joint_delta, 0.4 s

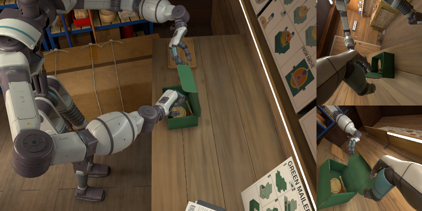R joints 87 67 -101 111 -7 6 69, 657 -178 210, 46 37 -80, 33 77 55, 23, tips 22 28 153, 22 89 155, 9 54 93. L joints 53 52 -47 92 119 -64 -118, 678 188 183, 48 -49 -73, 56 81 -17, 47, tips 21 -25 154, 34 -92 155, 9 -92 155. Torso joints 561. Base. Camera 694 -1173 1278, -9 68 -73, 100 7 -5

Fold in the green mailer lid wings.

R561455455373417732496500t500500500i500501500m500500499 L499499499498500499499501t500499500m500500500 B500500500
